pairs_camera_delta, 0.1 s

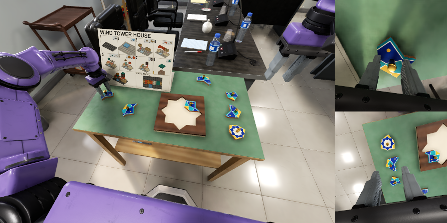R 318 -105 377, 0 59 81, -98 -14 10, 40. L -360 -116 759, 0 59 81, -57 66 -49, 40. Base. Camera 573, 0 -59 -81

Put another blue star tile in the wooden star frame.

R: position x=+0 y=+0 z=+0 | L: position x=+0 y=+0 z=+0 rotation rx=+0.1 ry=+0.0 rz=+0.0
